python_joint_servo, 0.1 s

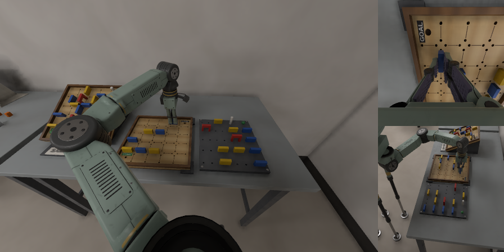R joints -57 101 82 88 79 98 58, 766 117 64, 0 0 -100, -100 0 0, 11. Torso joints 578. Base. Camera 239 5 495, 74 4 -67, 6 -100 0
arm.servo_j([-0.999, 1.769, 1.436, 1.531, 1.375, 1.710, 1.013])
arm.gripper.move(0.011)
torso.move(0.578)
base.move(0.000, 0.000, 0.000)

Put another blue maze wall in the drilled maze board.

arm.servo_j([-1.004, 1.755, 1.449, 1.545, 1.389, 1.692, 1.004])
arm.gripper.move(0.000)
